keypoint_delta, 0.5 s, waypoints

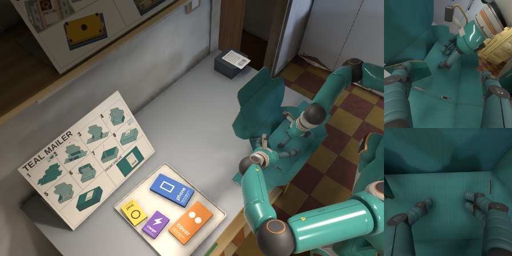R 369 1146 809, -21 95 24, 65 -5 75, 60, tips 0 -39 145, 12 38 147, -12 38 147. L 307 1072 716, 56 50 66, 83 -32 -46, 126, tips 0 75 145, 12 -76 146, -12 -74 147. Base. Camera 2008, -1 80 60, 100 1 0

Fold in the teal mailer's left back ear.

R500514501496500494504499503t500492501i500500500m500496502 L507520546501499500502499501t500499500i500503502m500501500 B500500500
